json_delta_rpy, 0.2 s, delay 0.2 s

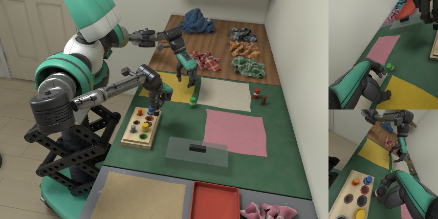R 392 -104 959, -1 0 -100, 30 95 0, 18, tips 15 30 124, 24 63 125, 6 62 125, -10 43 56, -22 41 51. L 478 140 933, 0 1 -100, -83 56 0, 45, tips 15 -17 124, 24 -77 125, 6 -77 125, -10 -40 66, -21 -39 60. Base. Camera 543 -1017 1643, -11 79 -60, 98 17 5

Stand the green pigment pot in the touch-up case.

{"right": {"grip": 0.03}, "base": {"forward": 4.0, "left": 35.2, "turn_left": -6.0}}
